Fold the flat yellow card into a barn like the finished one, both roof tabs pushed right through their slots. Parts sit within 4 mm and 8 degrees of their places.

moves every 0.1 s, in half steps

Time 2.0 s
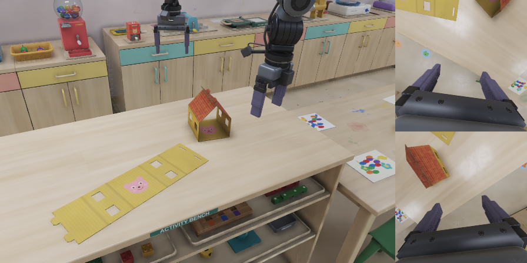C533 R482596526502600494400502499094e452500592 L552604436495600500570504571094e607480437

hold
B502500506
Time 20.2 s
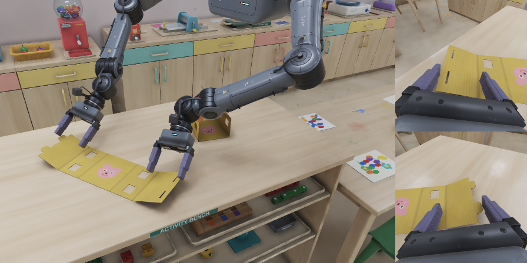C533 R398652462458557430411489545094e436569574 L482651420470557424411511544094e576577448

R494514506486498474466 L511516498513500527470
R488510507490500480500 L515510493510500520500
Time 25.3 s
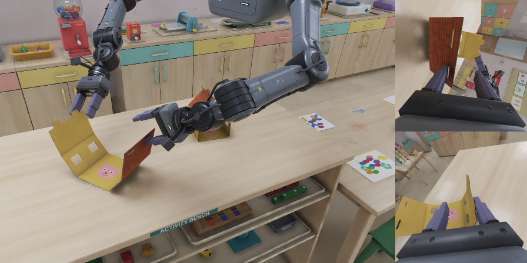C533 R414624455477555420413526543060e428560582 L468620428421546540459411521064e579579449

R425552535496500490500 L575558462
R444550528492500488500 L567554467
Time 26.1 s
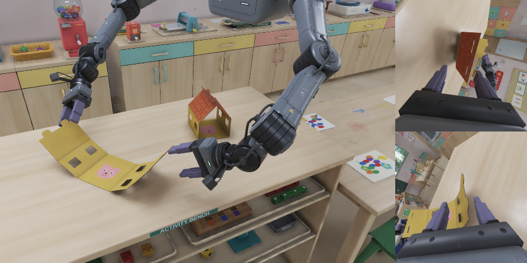C533 R401636462493547412427557537060e431570587 L491635413420545540459411520064e581573445

R496508505491500482500 L511512465
R498506504494500490500 L509508477499500498460
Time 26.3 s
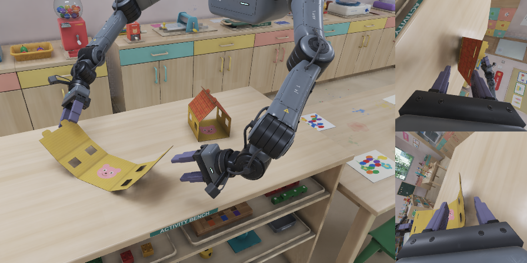C533 R400637463496544410431564535060e432572587 L492636408420545540460411520041e575568443

R498502501497500495500 L504504491499500498460
hold
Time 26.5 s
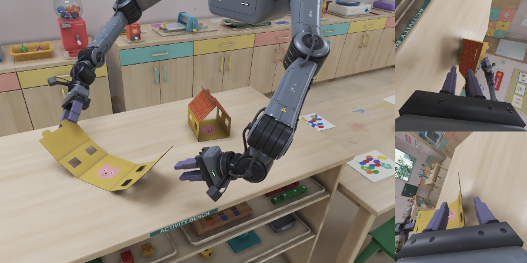C533 R400638463497543410433566534060e432573587 L493636407420546540459411521024e573567443

hold
hold
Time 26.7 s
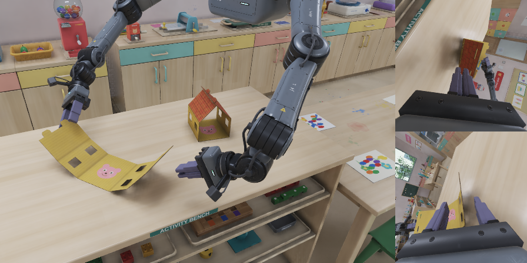C533 R400638463497543410433566534060e432572587 L493636407420546540459411521000e573567443

hold
hold
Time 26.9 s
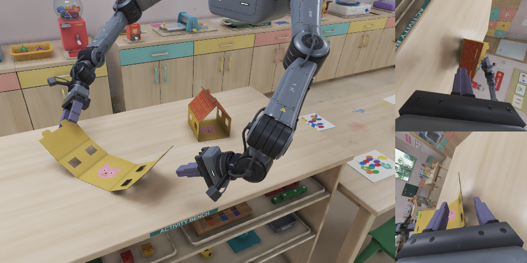C533 R400638463497543410433566534060e432572587 L493636407420546540459411521000e573567443

R505510497498500497500 L490498504
R510520494496500493495 L478498509
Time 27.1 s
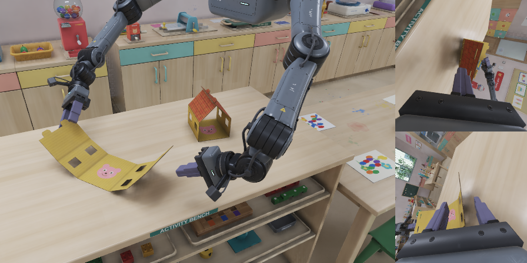C533 R400638463498543410433567533060e433573587 L492636407420546540459411521000e573567443

R519530488496502490500 L464496518
R525534484496502490500 L456496521501500502500
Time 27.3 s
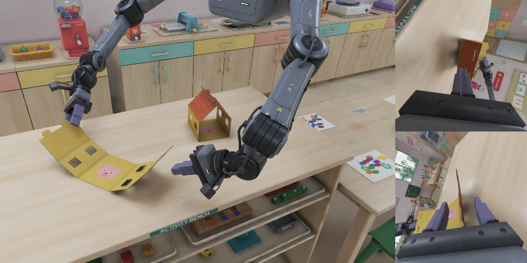C533 R402642462499541409436569532060e435576585 L488636409421546540459411521000e572568443

R526532486496500493500 L461496517
R520524490499500498495 L471496511
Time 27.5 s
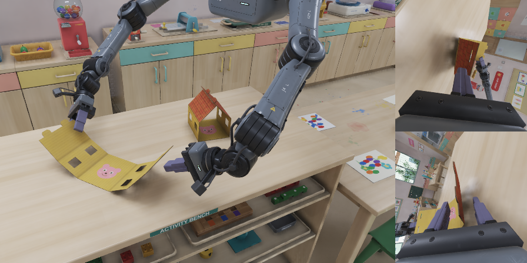C533 R405645460500540408438572531055e438578582 L483635411420545540460411520000e571569444

R508512495500500500500 L487498506
R502504499500500500495
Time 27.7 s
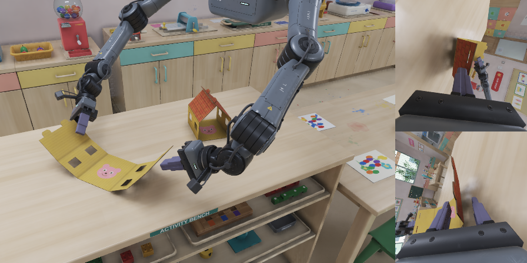C533 R406647459500540408438572531050e439579581 L482635412420545540460411520000e570570444

hold
R500500500500500500495 L500500500
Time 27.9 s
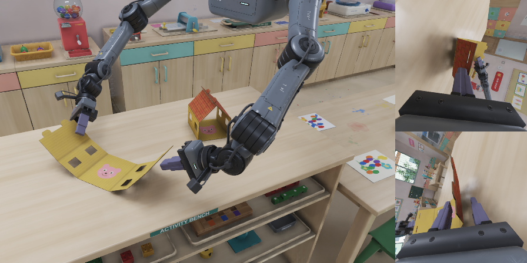C533 R406647459500540408438572531045e439579581 L482635412420545540460411520000e570570444

hold
R502498499500500500495
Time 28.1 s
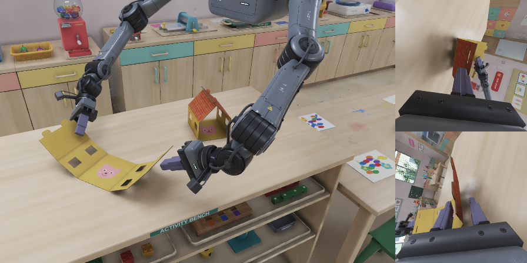C533 R406647459500540408438572531040e439579581 L482635412420545540460411520000e570570444

hold
R500500500500500500495
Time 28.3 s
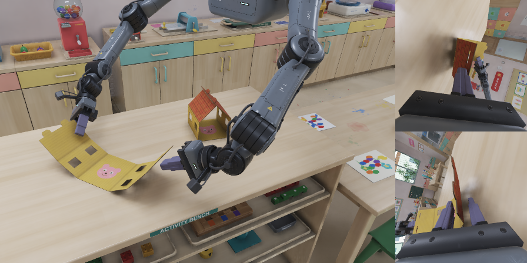C533 R406647459500540408438572531035e439579581 L482635412420545540460411520000e570570444

hold
R500500500500500500495
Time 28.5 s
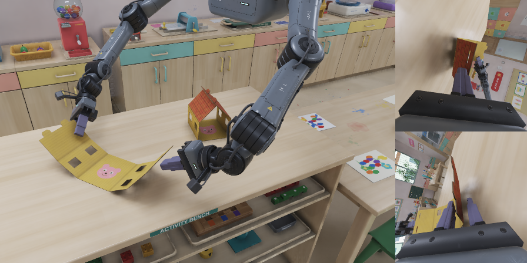C533 R406647459500540408438572531030e439579581 L482635412420545540460411520000e570570444

hold
R500500500500500500495
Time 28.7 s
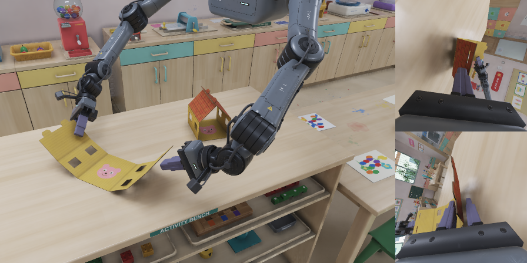C533 R406647459500540408438572531025e439579581 L482635412420545540460411520000e570570444

hold
R500500500500500500495
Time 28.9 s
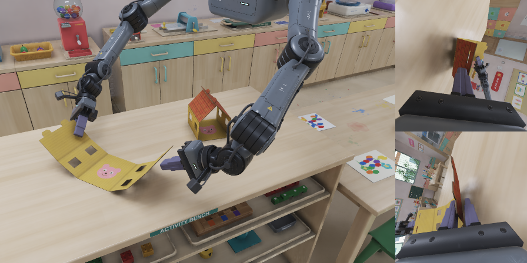C533 R406647459500540408438572531020e439579581 L482635412420545540460411520000e570570444

hold
R500500500500500500495
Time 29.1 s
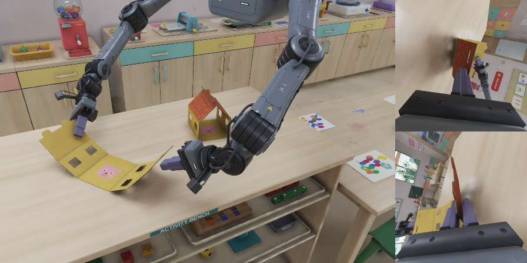C533 R406647459500540408438572531015e439579581 L482635412420545540460411520000e570570444

hold
R500500500500500500497
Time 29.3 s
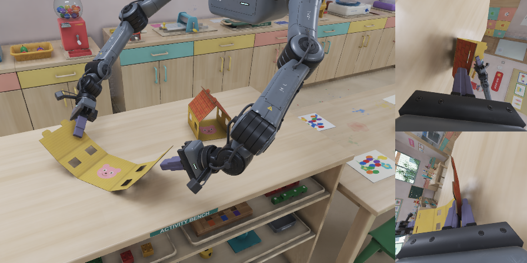C533 R406647459500540408438572531010e439579581 L482635412420545540460411520000e570570444

hold
R500500500500500500497
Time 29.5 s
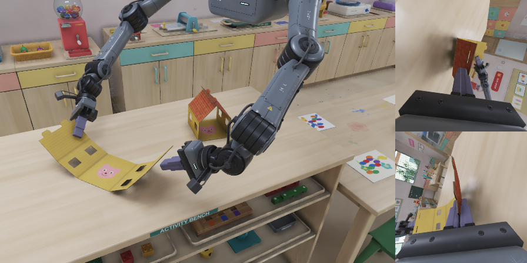C533 R406647459500540408438572531006e439579581 L482635412420545540460411520000e570570444

hold
hold
R500500500500500500505
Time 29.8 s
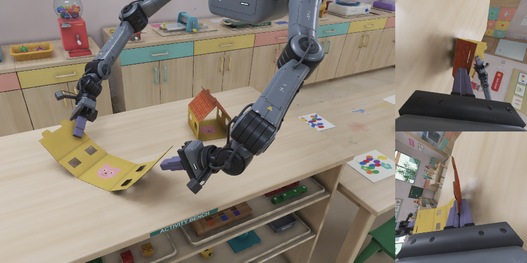C533 R406647459500540408438572531005e439579581 L482635412420545540460411520000e570570444

hold
hold
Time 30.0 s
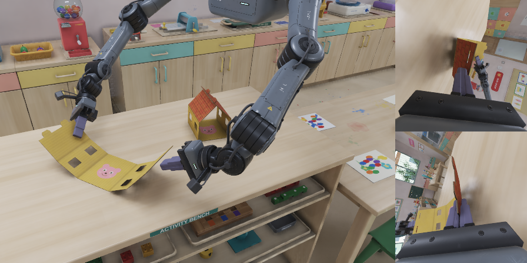C533 R406647459500540408438572531005e439579581 L482635412420545540460411520000e570570444

hold
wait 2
R502496499504500507500 L487494506499500498500
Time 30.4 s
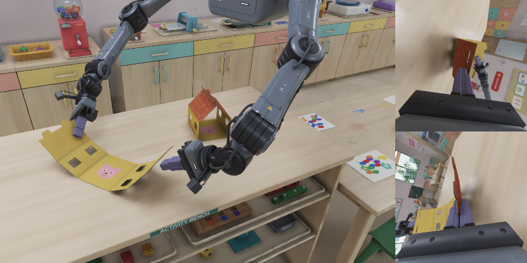C533 R406647459500540408438572531005e439579581 L482635412420545540460411520000e570570444

R505492497508500516500 L475488513
R508488497512500523500 L469480515498500497500
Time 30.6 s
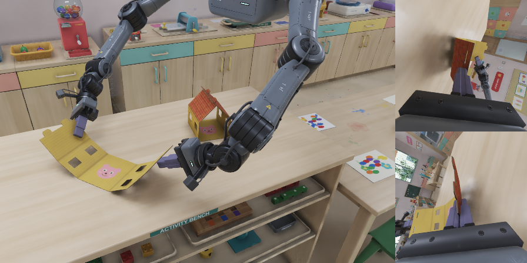C533 R407646459497542409434567533005e437578582 L479634414421546540459411521000e571570445

R511484495515500528500 L467476516497500495500
R515482493518500531500 L469474515497500495500
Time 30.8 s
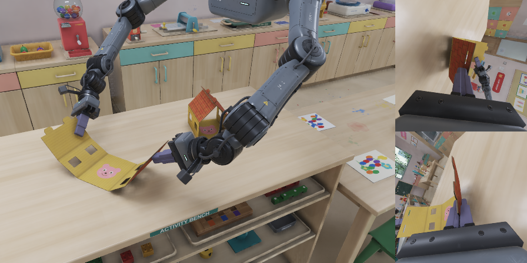C533 R408644458492547412427558537005e435575583 L475631415421548539457412522000e572571445

R516484492517500534500 L471476514500500496500
R516486492516500533500 L471478514500500496500
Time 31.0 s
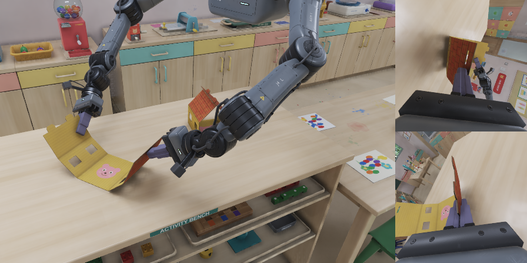C533 R410642458486551415420545541005e433572583 L472628417422550539456413522000e572571445

R516488492518500531500 L469478515497500495500
R515488490518500531500e495472477 L469482518497500495500
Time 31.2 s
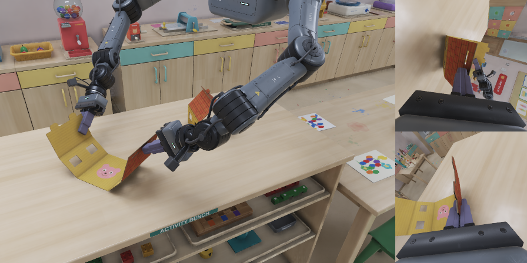C533 R411641457479554419416532543005e433570582 L469626418423552538454414523000e571571445

R517488489518498531500 L469484518497500495500
R518488491517498534500 L467484516498500497500
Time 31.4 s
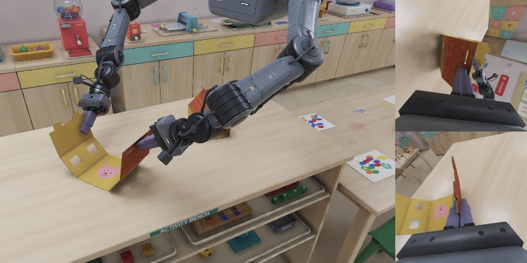C533 R413639456473556422412519544005e432567579 L465624421424554538452416524000e570571445

R518492491517500534500 L467486516498500497500
R520494490518500531500 L466490517497500495500
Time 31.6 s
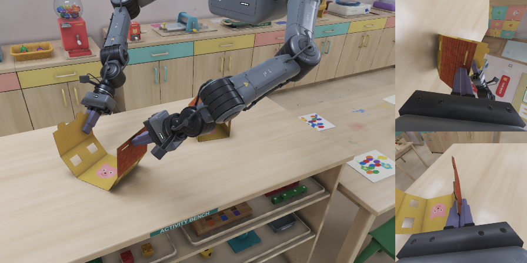C533 R415638455465557426411504545005e433565576 L461623422425555537451416525000e568570445

R520492490518500531500 L466492517498500494500
R520494490516500533500 L467494516498500494500
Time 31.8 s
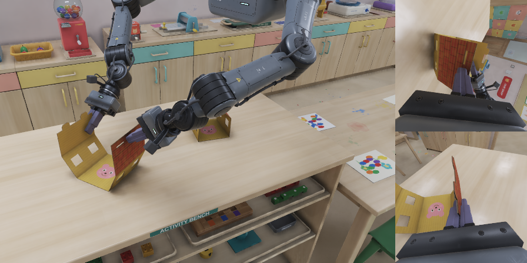C533 R417637454458557429411490545005e434564572 L458622424427557537449418525000e565569446

R520496490516500533500 L466494517497500495500
R520498490518500531500 L466498517497500495500
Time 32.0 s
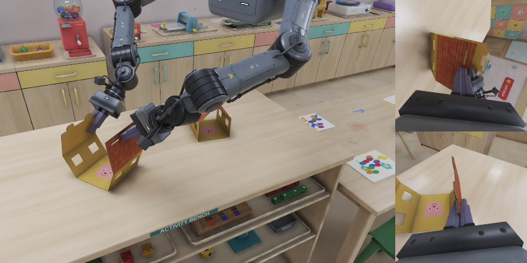C533 R419637453451555433413476544005e436563568 L454621426428559536447419526000e561568446

R520502490518500531500 L467500519498500497500
R520504490516502533500 L466502517498500497500
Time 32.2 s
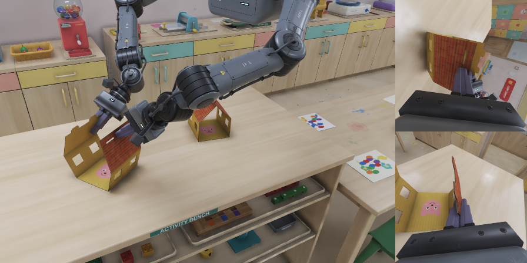C533 R421636452444553436417462542005e439562564 L450621428429560536446420527000e558568447

R522504491516500533500 L467504519497500495500
R522506491517500530500 L466506517497500495500
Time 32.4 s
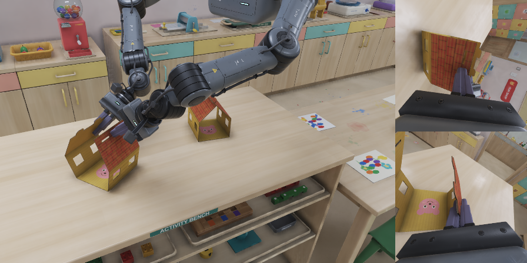C533 R424636450437549440424449539005e443562559 L446621430430562535445421528000e554567448

R520508490517500530500 L467508516497500495500
R518510491514500526500 L472508515497500495500
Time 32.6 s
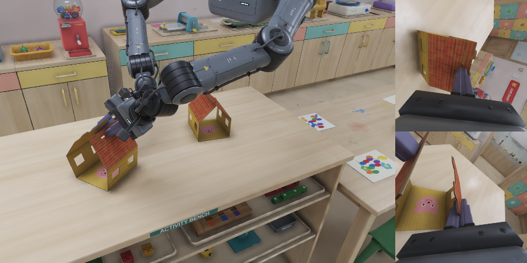C533 R426636449431544443431437535005e447563554 L442622432431564535443423529000e550565450

R516510492511500521500 L475508513
R513510494508500516500 L484508508501500497500
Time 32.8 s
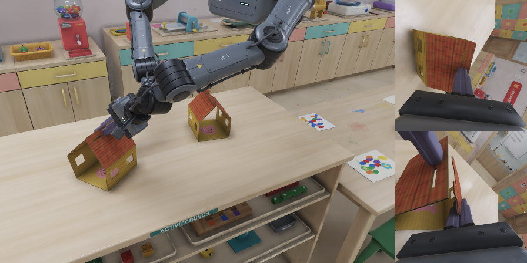C533 R427637449427540445437429532005e451563551 L439623433432565534442424529000e547564451

R510508496505500508500 L492504505
L497500502499500498500
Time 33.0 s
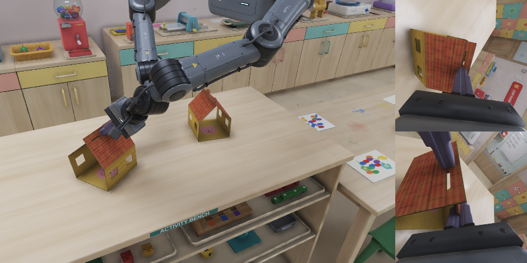C533 R428637448425538446441425530005e453564549 L438624434432565535442424529000e544563452

hold
hold
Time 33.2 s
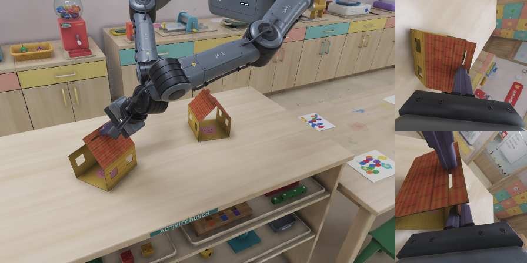C533 R428637448425538446441425530005e454564549 L438624434433566534441425530000e544563452

L501502502
hold
R503508501
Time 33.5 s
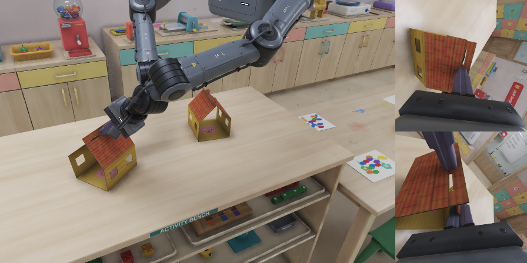C533 R428637448425538446441425530005e454564549 L438624434433566534442425530000e544563452

R506508498
R508506497498500494500
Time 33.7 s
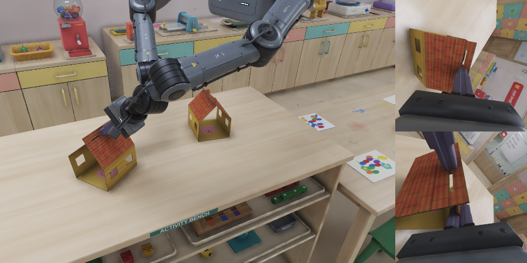C533 R428637448424538446441425530005e454564549 L438624434433566534442424530000e544563452

R510506496496500490500
R510506496496500490500
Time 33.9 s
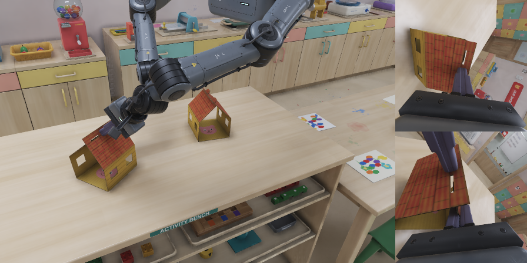C533 R429636448425539446440427531005e453564549 L438624434433566534441425530000e544563452

R510506496496500490500
R510508496496500490500
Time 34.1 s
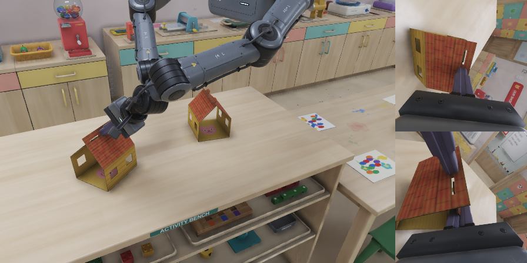C533 R430636447426540446438428532005e453564549 L438624434433566534441425530000e544563452

R508508497496500490500
R506508498 L500502500498500497500
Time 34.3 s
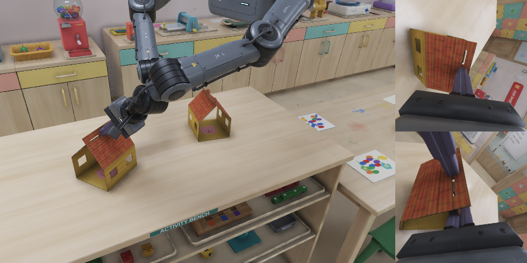C533 R431636447427541445436430533005e453564550 L438624434433566534441425530000e544563452

L500506500496502493500
R501510502500500500500 L501508502495502492500
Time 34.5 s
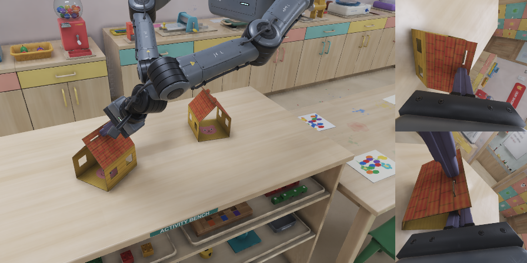C533 R431636446427541445436430533005e453564550 L438624434435568534440426531000e543562452

R501510502501500502500 L501506502496500490500
L503506501496500490500
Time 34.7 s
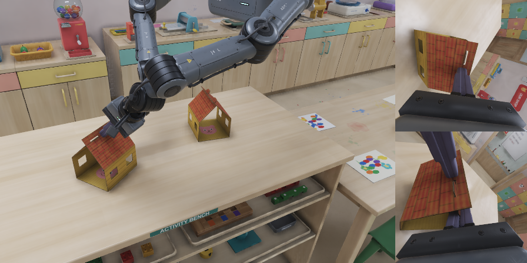C533 R431636446426540446438429532005e454564549 L438625434437571532437429532000e541561453

L501504502496500493500
R501510502499498498500
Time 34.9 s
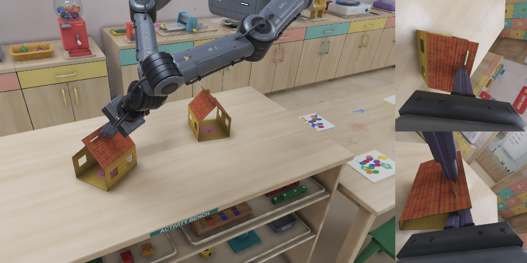C533 R431636446426540446438429532005e454564549 L438625434439573531435431533000e540560453

hold
L500502500
